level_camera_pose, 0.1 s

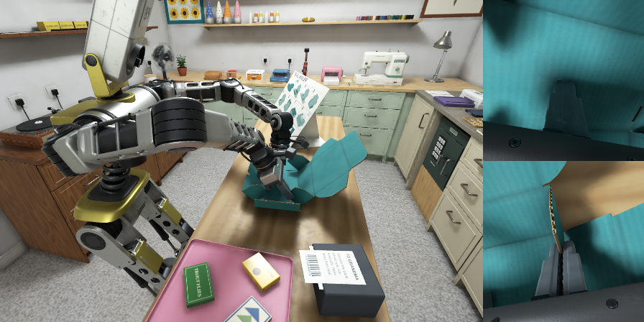R 135 466 582, 55 83 -10, -19 0 -98, 3. L 121 499 711, -3 98 -21, -19 -21 -96, 0. Base. Camera 514, -1 51 86, 100 2 0
R534616396555583490481500402003 L530625428497598479481479404000 B500500500

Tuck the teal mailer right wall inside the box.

R529623396545589492481500402001 L530629428496598480482479404000
